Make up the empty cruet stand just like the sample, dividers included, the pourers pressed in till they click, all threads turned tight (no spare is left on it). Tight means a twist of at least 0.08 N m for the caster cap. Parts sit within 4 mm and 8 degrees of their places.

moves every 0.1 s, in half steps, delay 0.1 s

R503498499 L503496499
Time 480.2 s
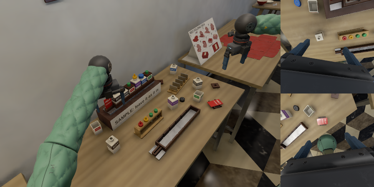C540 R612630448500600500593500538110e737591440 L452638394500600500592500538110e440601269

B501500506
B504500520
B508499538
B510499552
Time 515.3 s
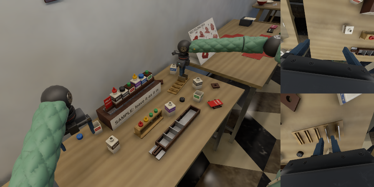C540 R560685517500600500559500581024e679618471 L425638349500600500580500560110e446602225

R501508499
R503504500
hold
hold
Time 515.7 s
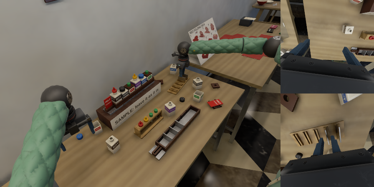C540 R560687517500600500559500580024e679619471 L425638349500600500580500560110e446602225

hold
R501516499
R504534499
R504538499
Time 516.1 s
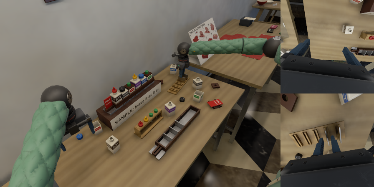C540 R560692517500600500559500580024e678621471 L425638349500600500580500560110e446602225

R503528500500500500476
R501514499
hold
hold
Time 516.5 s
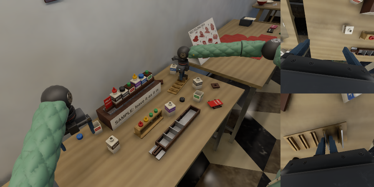C540 R560695517500600500559500580003e678623471 L425638349500600500580500560110e446602225

hold
hold
R503480500
R501462499
R501448489
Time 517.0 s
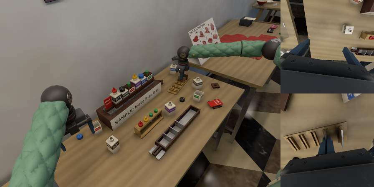C540 R560691517500600500559500580003e678621471 L425638349500600500580500560110e446602225

R500444476501502501500
R495444446e500476500 Le496496517
R491448414501502501500
R485456390501504501500
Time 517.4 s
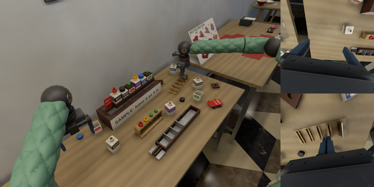C540 R559682509499600501560500580003e682615471 L425638349500600500580500560110e446601225

R485468384500504503500
R483476381500504503500
R483480379500504503500
R483484376501504501500
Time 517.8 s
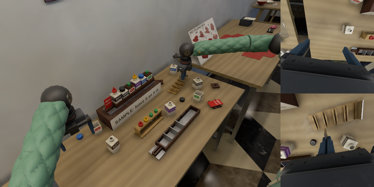C540 R556676485498600502563500578003e683614470 L425638349500600500580500560110e446601225

R483486376501504501500e474490501
R484490377500504503500
R484492377500504503500
R484496377500504503500
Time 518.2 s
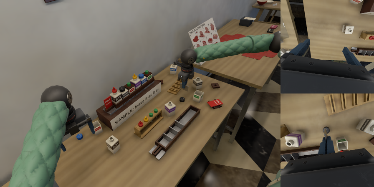C540 R552673459496600504565500576003e680611471 L425638349500600500580500560110e446602225

R483498376500504503500
R483502379501504501500
R484506383501504501500e436502501
R486512397500504503500e441506499
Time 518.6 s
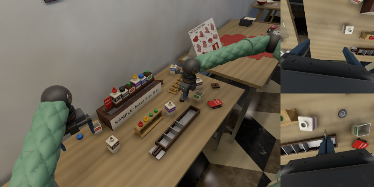C540 R548674433495600505567499574003e669611471 L425638349500600500580500560110e446601226

R491516412e445512498
R494524439501502501500e456516499
R497528460
R500526482
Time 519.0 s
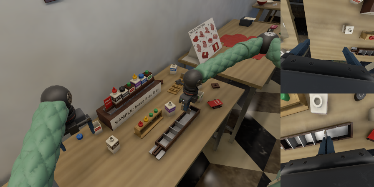C540 R546680416494600506569500573003e661613470 L425639349500600500580500560110e446601226

R502518496
R503514500
R503508500
R501502499
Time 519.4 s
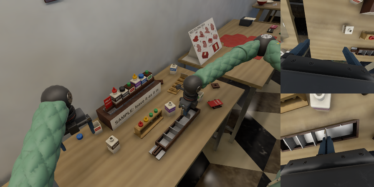C540 R546683416494600506569500573003e661615470 L425638349500600500580500560110e446601226

R501500499
hold
hold
hold
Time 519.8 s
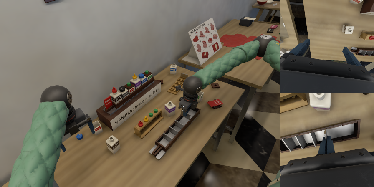C540 R546684415494600506569500573003e660615470 L425638349500600500580500560110e446601226

R503498500
R503502500
R503504500499500501500
R501504499
R503504497
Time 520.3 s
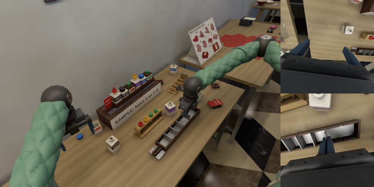C540 R546685415493600506569501573003e661616471 L425638349500600500580500560110e446601226

R506506498
R506506498
R506506498
R503506497
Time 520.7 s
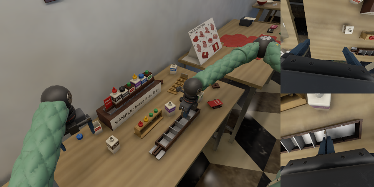C540 R546687415493600506569501573003e661617471 L425638349500600500580500560110e446601226

R503506500497500497500
R501506501495500494500
R501508501495500494500
R500508500495500494500
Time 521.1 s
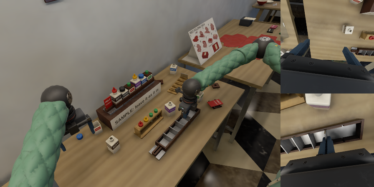C540 R546689415497600503569500573003e660619471 L425638349500600500580500560110e446601226

R500508500495500494500
R500508500496500496500
R503510500
R503510500
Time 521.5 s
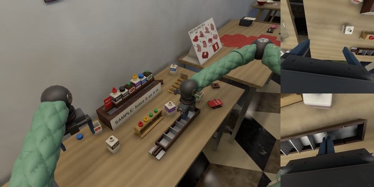C540 R546691415500600500569500573003e659620470 L425638349500600500580500560110e446601226

R503510500
R503508500
R503504500
R501500499500500500510
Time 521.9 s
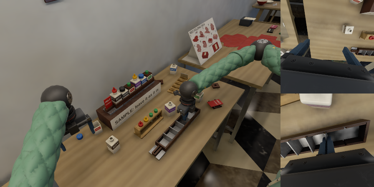C540 R546693416500600500569500573003e659621470 L425638349500600500580500560110e446601226

R501498499500500500508
hold
hold
hold
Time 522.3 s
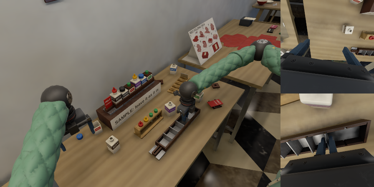C540 R546694415500600500569500573011e658622470 L425638349500600500580500560110e446601226

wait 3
R503478500
R504458502e496480501
R504448507e503472500 Le498494510
R507448520500500500513 Le496502514
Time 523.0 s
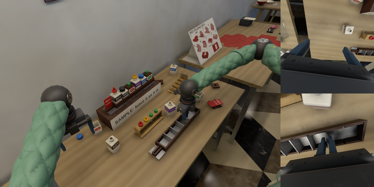C540 R546688416500600500569500573011e659617470 L425638349500600500580500560110e446600225

R512452556500498500500
R519456590
R527468618500496500500
R530476626500496500500
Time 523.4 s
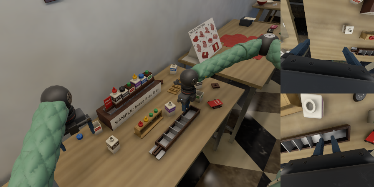C540 R548679430500600500568500573024e670614471 L425638349500600500580500560110e446601226

R528482628500496500500
R526484632500496500500e538496498
R528490633500496500500
R528492631501496501500
